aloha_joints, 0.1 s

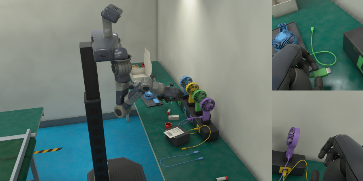R joints 71 2 -23 134 38 -84 -8, 397 -340 306, 44 16 -88, 86 -34 37, 16, tips 18 25 106, 17 68 107, 7 43 74, -10 40 66, -22 39 60. L joints -34 17 -2 74 -42 -96 132, 474 113 56, 40 1 -92, 2 -100 -1, 5, tips 17 -32 107, 18 -60 108, 6 -45 62, -10 -44 56, -22 -42 50. Torso joints 692. Base. Camera -92 -1681 1051, 16 89 -43, 98 -19 -4
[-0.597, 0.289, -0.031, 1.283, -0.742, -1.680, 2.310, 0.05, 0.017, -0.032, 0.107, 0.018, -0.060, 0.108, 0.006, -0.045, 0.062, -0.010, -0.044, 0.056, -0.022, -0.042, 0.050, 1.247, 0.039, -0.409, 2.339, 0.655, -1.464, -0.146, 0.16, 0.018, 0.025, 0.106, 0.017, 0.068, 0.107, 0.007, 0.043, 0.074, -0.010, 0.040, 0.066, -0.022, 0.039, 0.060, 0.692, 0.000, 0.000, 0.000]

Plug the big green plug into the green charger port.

[-0.599, 0.361, -0.026, 1.167, -0.735, -1.673, 2.342, 0.00, 0.017, -0.037, 0.104, 0.019, -0.052, 0.104, 0.006, -0.045, 0.062, -0.010, -0.044, 0.055, -0.022, -0.042, 0.050, 1.246, 0.039, -0.410, 2.338, 0.654, -1.464, -0.146, 0.17, 0.017, 0.025, 0.106, 0.017, 0.068, 0.107, 0.007, 0.043, 0.075, -0.010, 0.041, 0.065, -0.021, 0.039, 0.059, 0.692, 0.000, 0.000, 0.000]
